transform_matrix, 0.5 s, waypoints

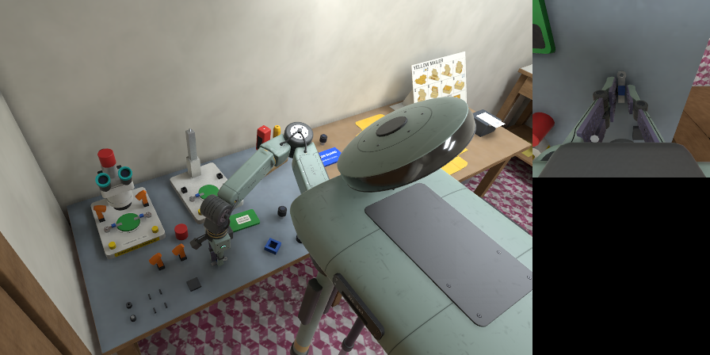R 457 241 21, 0 0 -100, -100 2 0, 16. Base. Camera -162 492 1036, 60 -40 -69, -50 -86 6
matrix: -0.023 -1.000 0.004 0.457 -1.000 0.023 0.002 0.241 -0.002 -0.004 -1.000 0.021; gripper: 0.016
base: 0.000 0.000 0.000

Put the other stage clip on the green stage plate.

matrix: -0.024 -1.000 0.004 0.460 -1.000 0.024 0.003 0.239 -0.003 -0.004 -1.000 0.041; gripper: 0.000
